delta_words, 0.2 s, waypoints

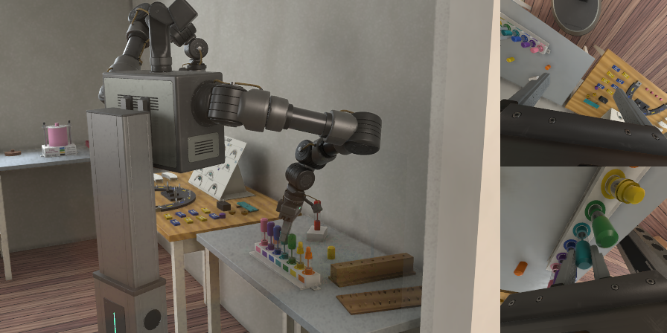R 100 622 1781, -24 97 8, -32 0 -95, 25. L -188 233 2047, 0 100 0, -73 0 68, 110. Base. Camera 734, 0 21 98, 100 2 0

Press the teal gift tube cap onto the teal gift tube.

R right 1 up 5 near 2 tipaway 0 close 24 L right 4 away 2 tipaway 0
